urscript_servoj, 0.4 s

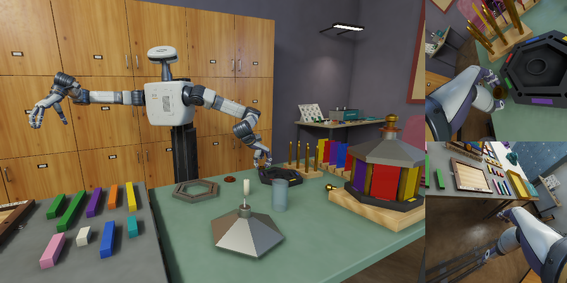R joints 94 57 -80 104 68 -77 47, 601 -270 283, 0 0 -100, 100 0 0, 96, tips 15 -12 123, 21 106 124, 4 106 125, -13 107 122, -28 104 102. L joints -47 56 37 112 37 -111 131, 208 617 29, 0 0 -100, 70 -71 0, 37, tips 15 -20 124, 24 -73 125, 6 -72 126, -10 -40 66, -22 -39 60. Torso joints 650. Base. Camera 1184 739 368, -91 -36 -21, -36 93 -4
servoj([1.6445, 1.0008, -1.4036, 1.8088, 1.1953, -1.3370, 0.8271]) # right
rq_move(0) # right
set_thumb([0.015, -0.012, 0.123]) # right
set_index([0.021, 0.106, 0.124]) # right
set_middle([0.004, 0.106, 0.125]) # right
set_ring([-0.013, 0.107, 0.122]) # right
set_little([-0.028, 0.104, 0.102]) # right
servoj([-0.8127, 0.9856, 0.6483, 1.9549, 0.6383, -1.9446, 2.2797]) # left
rq_move(156) # left
set_thumb([0.015, -0.020, 0.124]) # left
set_index([0.024, -0.073, 0.125]) # left
set_middle([0.006, -0.072, 0.126]) # left
set_ring([-0.010, -0.040, 0.066]) # left
set_little([-0.022, -0.039, 0.060]) # left
set_torso([0.650])
set_base([0.000, 0.000, 0.0000])

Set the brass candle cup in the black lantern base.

servoj([-0.8086, 0.9790, 0.6302, 1.9468, 0.6289, -1.9187, 2.2783]) # left
rq_move(188) # left
set_thumb([0.015, -0.025, 0.124]) # left
set_index([0.024, -0.065, 0.125]) # left
set_middle([0.006, -0.067, 0.125]) # left
set_ring([-0.010, -0.041, 0.066]) # left
set_base([0.000, 0.000, 0.0003])
